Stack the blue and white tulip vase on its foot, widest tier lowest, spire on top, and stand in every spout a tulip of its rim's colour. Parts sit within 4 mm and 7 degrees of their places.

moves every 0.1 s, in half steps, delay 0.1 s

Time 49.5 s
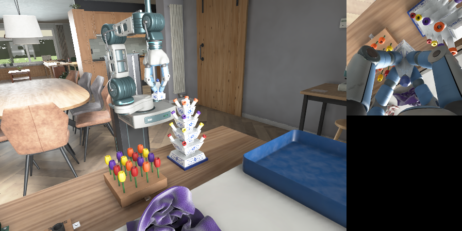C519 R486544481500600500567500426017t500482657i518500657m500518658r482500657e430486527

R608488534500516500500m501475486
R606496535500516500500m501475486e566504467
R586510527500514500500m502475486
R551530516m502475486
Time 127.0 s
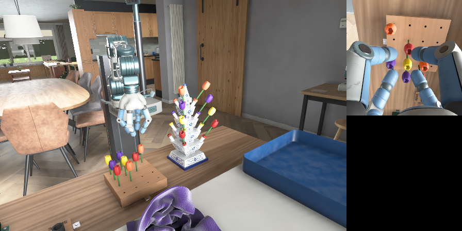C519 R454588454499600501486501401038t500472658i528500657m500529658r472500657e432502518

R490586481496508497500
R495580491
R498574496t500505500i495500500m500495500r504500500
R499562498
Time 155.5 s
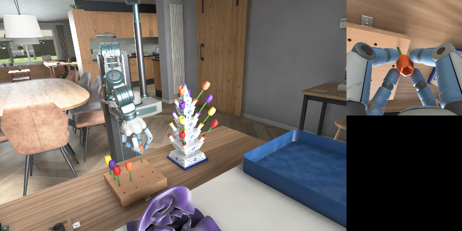C519 R456612468513598516599485507028t500476657i523500657m500523657r477500657e425508513

Rt500504500i495500500m500495500r505500500
Rt500502499i495500498m500495498r505500498
Rt500508495i485500492m500485492r515500492
R500494500t500515492i476500486m500476486r524500486
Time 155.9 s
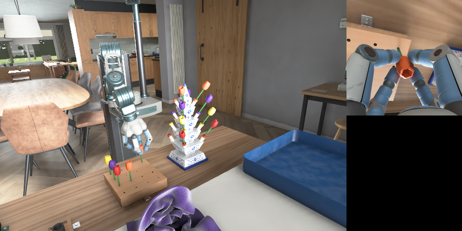C519 R456612468513598516599485507024t500478657i521500658m500521658r479500658e425508513

R498484501t500516491i474500484m500474484r526500484
R500468500m500475485r525500485
R501454502t500515492
R502428504
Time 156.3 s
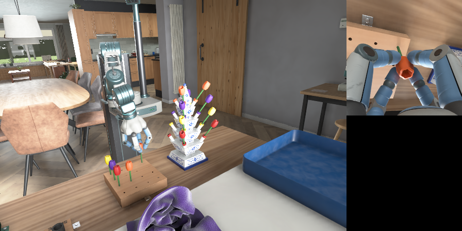C519 R456608468513598516599485507021t500479656i520500657m500520657r480500657e424505515

R507410512498502501500
R520412539494506501500
R535426572488512502500
R545438589483516502500e487444609
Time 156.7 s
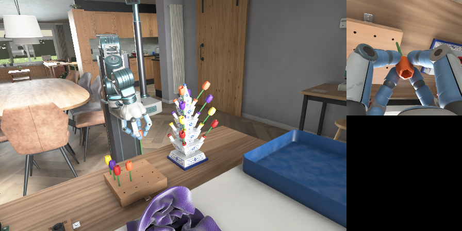C519 R459591473513598512599486504021t500479656i520500657m500520657r480500657e423496528

R548442595483516502500
R548442592483516502500
R555442591482516500500
R561438586480518501500
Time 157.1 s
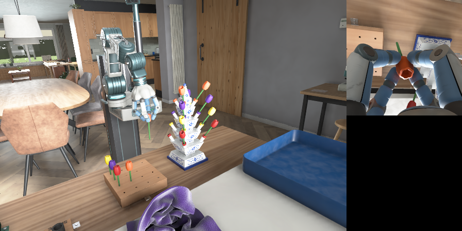C519 R469579492513599497599487494021t500479656i520500657m500520657r480500657e419487550

R563436577482518500500
R571432567482516500500
R575430558482516500500
R581426550482516500500
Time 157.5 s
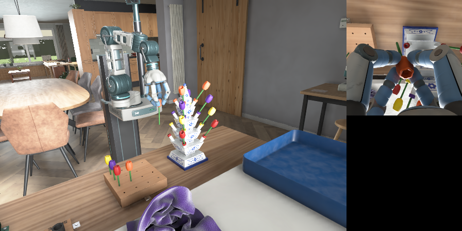C519 R482565507511598481598485484021t500479656i520500657m500520657r480500657e418487560

R583424542481516499500
R585422537480516497500
R585422532480516497500
R586422527481516499500
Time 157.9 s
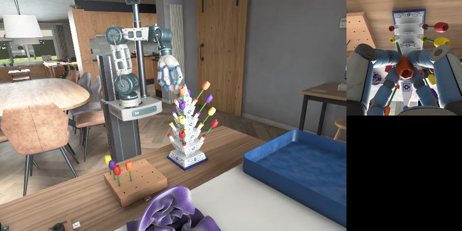C519 R499549515511594467595480475021t500479656i520500657m500520657r480500657e431487560

R584428522481516499500
R566454510484514499500
R544482497487510500500
R519496490
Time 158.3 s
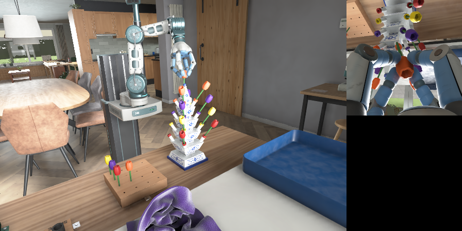C519 R514536519508590456591476468021t500479656i520500657m500520657r480500657e453487564

hold
hold
R499500498498500501500
hold
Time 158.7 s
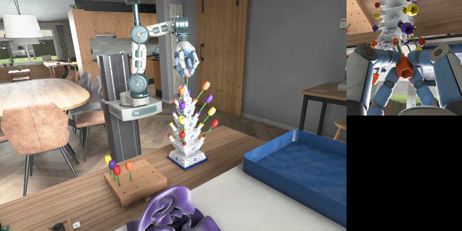C519 R515536518508589454591475467021t500479656i520500657m500520657r480500657e454487564

hold
R501508493e489500506
R499518485
R497526481497500499500
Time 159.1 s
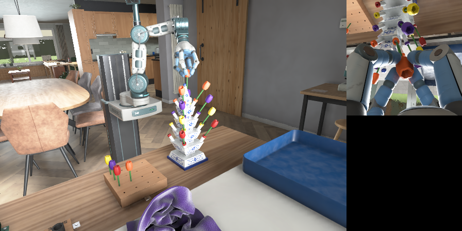C519 R515537517507588454591475467021t500479656i520500657m500520657r480500657e454487565

R496532480
R495534482
R496532484
R497520490
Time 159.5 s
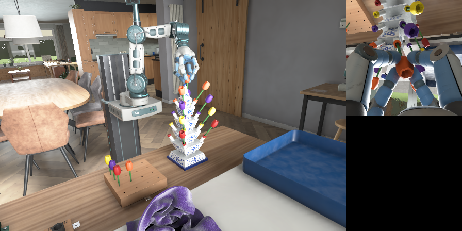C519 R515544513507588452591475467021t500479656i520500657m500520657r480500657e449487562

hold
hold
Rt500514493i475499485r525499485
hold
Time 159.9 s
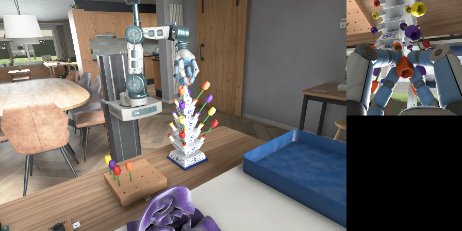C519 R514545512508588453591474467021t500479656i520500657m500520657r480500657e448487562

Rt500507497i487499494m500487494r513499494
R500498500t500501500i499500500m500501500r499500500
Rt500498500i502500500m500502500r498500500
Rt500496500i504500500m500504500r496500500
Rt500496499i504500499m500503499r496500499
Rt500497500r497500500
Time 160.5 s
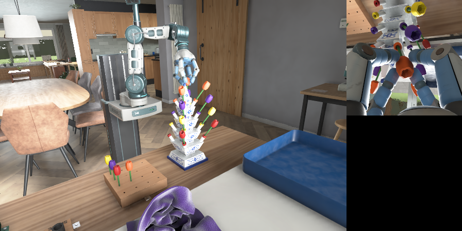C519 R514545512508588453591474467029t500475656i524500657m500524657r476500657e448487562

Ri503500500m500504500r497500500
Rt500498501i503500500r497500500
Rm500503501r498500501
R500498500
R499486507t500499501i501500501
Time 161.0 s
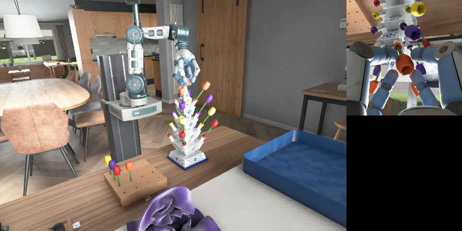C519 R514545512508588453591474467035t500473657i528500657m500527657r472500657e448487562

R500468518503496496500m500501500r499500500
R489454513504494495500
R469448489505494497500
R451454458508496503500
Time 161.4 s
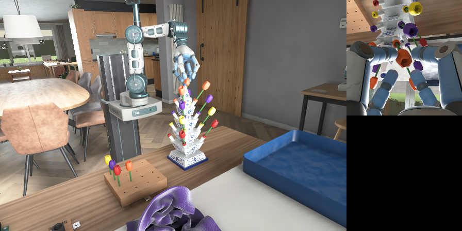C519 R513538514511588455591473470037t500472658i529500658m500528657r472500658e446487563

R439468431510496506500
R431482416509496509500
R428490411509496509500
R429498413509496509500
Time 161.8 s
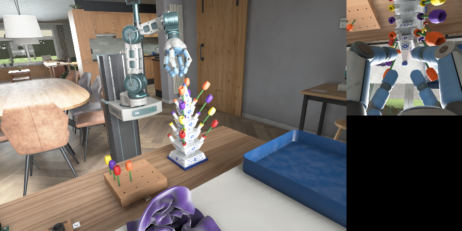C519 R500532500509592461593479471037t500472658i529500658m500528657r471500658e445487559

R429508413509496509500
R429516413511496508500
R429524413511496508500
R433532415510496506500
